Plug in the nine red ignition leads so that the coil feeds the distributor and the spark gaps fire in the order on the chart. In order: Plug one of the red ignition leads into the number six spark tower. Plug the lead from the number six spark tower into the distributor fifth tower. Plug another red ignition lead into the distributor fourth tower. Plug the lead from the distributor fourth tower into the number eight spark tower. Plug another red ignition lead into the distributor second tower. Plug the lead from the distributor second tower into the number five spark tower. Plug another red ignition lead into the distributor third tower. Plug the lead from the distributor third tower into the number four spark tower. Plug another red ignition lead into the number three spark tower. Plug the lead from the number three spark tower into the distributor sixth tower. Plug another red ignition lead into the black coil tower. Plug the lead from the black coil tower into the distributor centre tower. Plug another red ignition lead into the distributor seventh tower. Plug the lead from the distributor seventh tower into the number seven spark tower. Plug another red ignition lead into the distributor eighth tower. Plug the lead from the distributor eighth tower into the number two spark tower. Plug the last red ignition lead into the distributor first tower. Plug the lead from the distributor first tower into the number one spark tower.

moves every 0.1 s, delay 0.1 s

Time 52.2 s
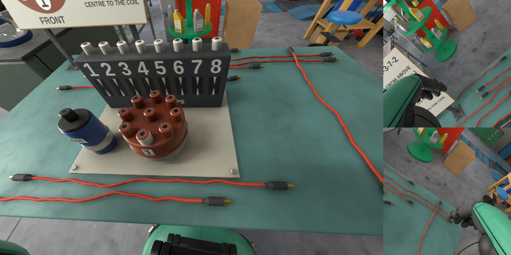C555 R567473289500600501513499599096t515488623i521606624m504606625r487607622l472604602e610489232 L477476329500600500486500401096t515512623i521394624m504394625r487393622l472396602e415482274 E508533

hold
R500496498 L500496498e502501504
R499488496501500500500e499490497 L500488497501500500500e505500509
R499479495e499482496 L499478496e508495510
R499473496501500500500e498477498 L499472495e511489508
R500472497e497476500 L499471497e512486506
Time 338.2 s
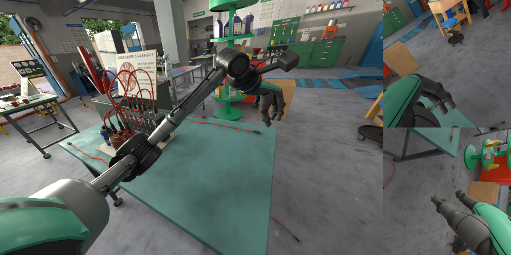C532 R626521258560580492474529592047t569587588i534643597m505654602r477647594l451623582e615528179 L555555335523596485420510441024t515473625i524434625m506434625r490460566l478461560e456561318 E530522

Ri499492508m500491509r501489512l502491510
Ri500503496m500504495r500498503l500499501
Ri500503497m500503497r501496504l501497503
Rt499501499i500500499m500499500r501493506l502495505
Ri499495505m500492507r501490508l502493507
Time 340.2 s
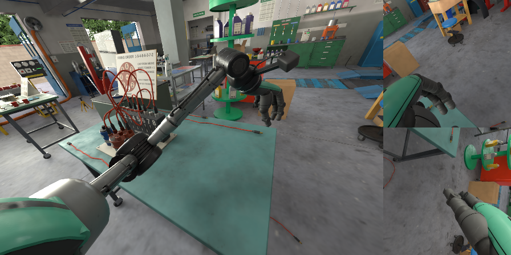C532 R626521258560580492474529592031t560601576i527643598m504652603r482644599l458621587e615528179 L555555335523596485420510441024t515473625i524434625m506434625r490460566l478461560e456561318 E530522

hold
Rt499501499
hold
hold
hold
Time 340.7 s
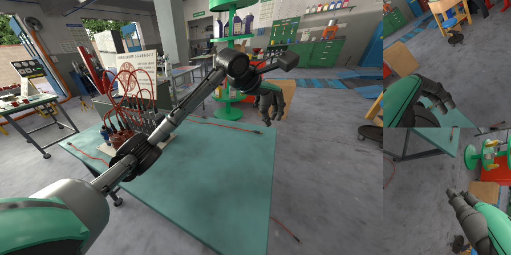C532 R626521258560580492474529592030t556604575i527643597m504653602r482645598l460623585e615528179 L555555335523596485420510441024t515473625i524434625m506434625r490460566l478461560e456561318 E530522

hold
Rt501500500
hold
Rt501500500
Rt497501500
hold
Rt499500500
Rt501500500
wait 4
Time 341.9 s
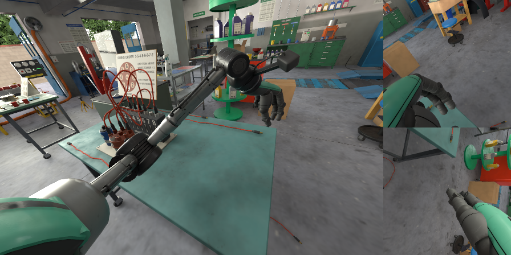C532 R626521258560580492474529592030t556604574i527643597m504653602r482645598l460623585e615528179 L555555335523596485420510441024t515473625i524434625m506434625r490460566l478461560e456561318 E530522

hold
Rt501500500
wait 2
Rt497501500
Rt496501501i501501499
Rt509493504i504502498m500501499r499501499l499500500
Rt509491507i506503497m501503497r497502498l496500499
Rt512488508i506502497m501503496r496503497l493501498
Rt504493506r496502497l492501497
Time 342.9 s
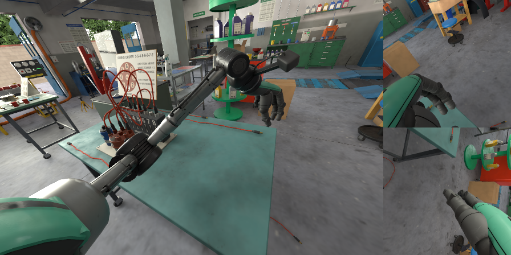C532 R626521258560580492474529592036t561599578i530645595m505655600r481646596l459623585e615528179 L555555335523596485420510441024t515473625i524434625m506434625r490460566l478461560e456561318 E530522

Rt503495504
Rt502497503
hold
Rt503496502i500496505m501500500r500498502l500497503
Ri500495507m500498502r500497504l500496505
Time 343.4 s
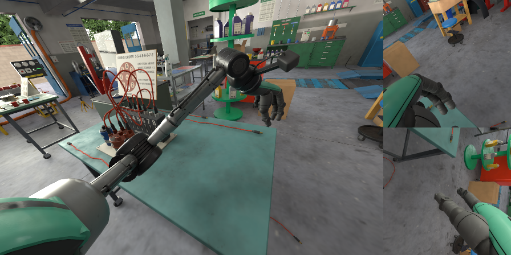C532 R626521258560580492474529592045t567590586i534646593m505654602r477647595l451624582e615528179 L555555335523596485420510441024t515473625i524434625m506434625r490460566l478461560e456561318 E530522

Ri500495506
Ri499496505l501496505
Ri499497503m500501499r500499501l501498502
Ri499496504m500501498l501498502
Rr500498501l501497502
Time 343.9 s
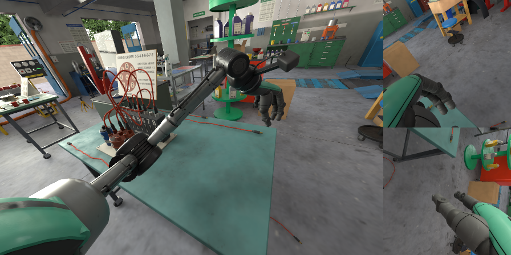C532 R626521258560580492474529592042t569587587i533640601m505649607r477643600l452618589e615528179 L555555335523596485420510441024t515473625i524434625m506434625r490460566l478461560e456561318 E530522

Ri500496504m500500499r501497503l501496504
Ri500495504r501496504l501495504
Rm500502498r501494506l501495505
Ri499496503m500502497l501495504
Ri499494505m500502498r500495504l502494505
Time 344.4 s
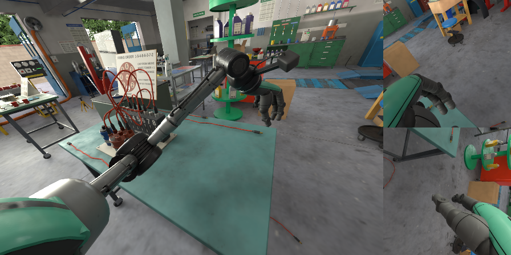C532 R626521258560580492474529592037t569587587i533633607m505647610r478638605l453613594e615528179 L555555335523596485420510441024t515473625i524434625m506434625r490460566l478461560e456561318 E530522

Ri499493505r500495504l502494504
Ri499492505r501495504l502492505
Ri499491505m500501498r501493505l502492504
Ri499490505r501492505l502492504
Ri498490505r501491505l502491503
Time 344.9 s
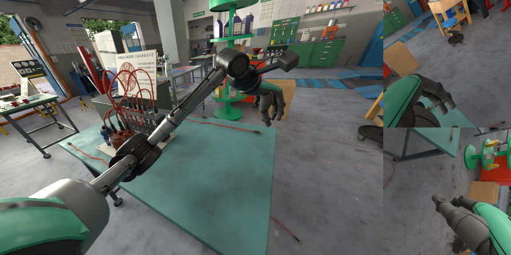C532 R626521258560580492474529592033t569587587i531624613m505647609r479631611l456603600e615528179 L555555335523596485420510441024t515473625i524434625m506434625r490460566l478461560e456561318 E530522

Ri498490504r501490505l502491503
Ri498490503m500502497r501489505l502491503
Ri499490503r501488505l503490502
Ri499489502r502488504l503490502
Ri499489502m500503497r502488503l503491501
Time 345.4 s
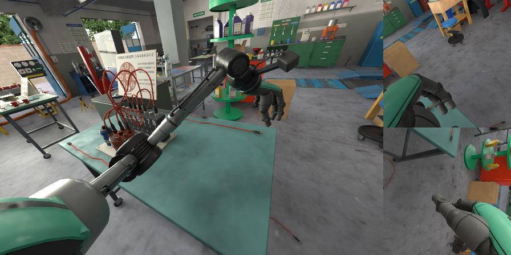C532 R626521258560580492474529592023t569587587i528606621m505644612r481613620l460588606e615528179 L555555335523596485420510441024t515473625i524434625m506434625r490460566l478461560e456561318 E530522

Ri499489501r502488503l502490501
Ri498488501m500508492r501488502l502491500
Ri498488500r501488501l502491500
Ri498488500m500506493r501488501l502491499
Ri499488499m500504495r501488500l502491499
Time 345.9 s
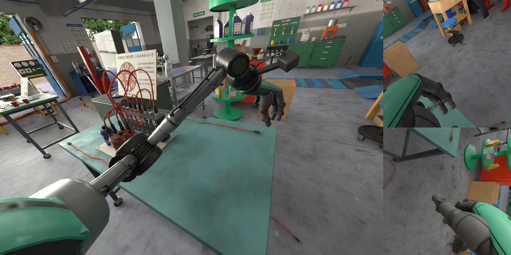C532 R626521258560580492474529592017t569587587i526588623m505650607r483594624l464573607e615528179 L555555335523596485420510441024t515473625i524434625m506434625r490460566l478461560e456561318 E530522

Ri499489498m500504494r502488500l502492498
Ri499489498r501489499l503492498
Ri498489497m500505494r501489498l503492497
Ri498489497m500505494r501489498l502492497
Ri499490496r501489497l502493497
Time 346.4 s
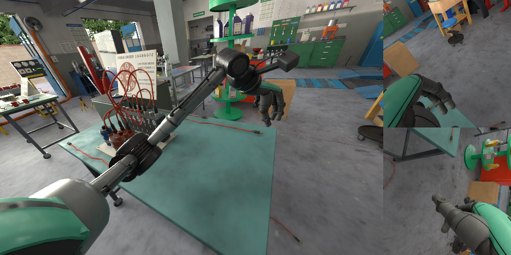C532 R626521258560580492474529592009t569587587i524570620m505653603r485575623l468559604e615528179 L555555335523596485420510441024t515473625i524434625m506434625r490460566l478461560e456561318 E530522

Rr502489497
Rr501490496
Rt499501500m500499501r500499500
Rt498502499i499497499m500497503r500497499l500499499
Ri499496499m500495506r501495498l501497499
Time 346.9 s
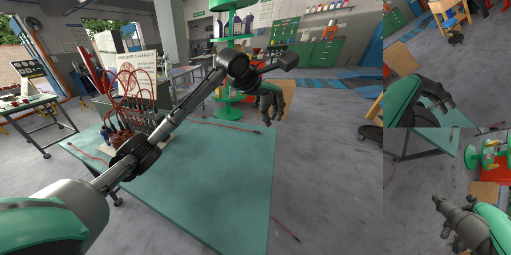C532 R626521258560580492474529592006t569587587i523560616m505656599r487560619l470552601e615528179 L555555335523596485420510441024t515473625i524434625m506434625r490460566l478461560e456561318 E530522

Ri499495498m500492509r501492497l501496499
Rt503496502i500501501m500493508l501497499
Rt510470517i501516506m500493506r500504501l500501500
Rt501432530i501544505m499494502r499526505l499512505
Rt470403528i500560496m499487501r499551500l498539507
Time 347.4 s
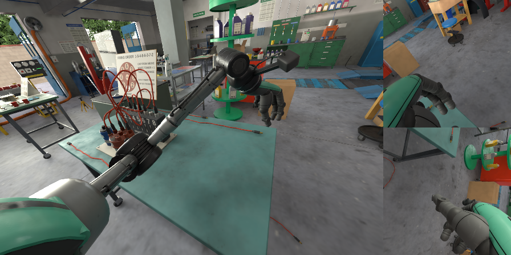C532 R626521258560580492474529592000t569587587i522557616m505648609r488554617l471549600e615528179 L555555335523596485420510441024t515473625i524434625m506434625r490460566l478461560e456561318 E530522

Rt440404507i498550490m499486499r500560490l498562493
Rt450438493m499493497r501547485l500557482
Rt470471489i498514492r501527487l502534481
Rt490489492i499508494m500499498r500513492
Rl500507492
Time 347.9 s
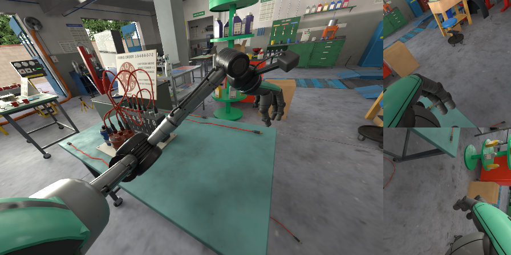C532 R626521258560580492474529592096t520468611i521624611m504632609r488625608l469618591e615528179 L555555335523596485420510441024t515473625i524434625m506434625r490460566l478461560e456561318 E530522

Rt498497497i500502498
hold
Rt500500498
Rt499500499 E489502
E467507
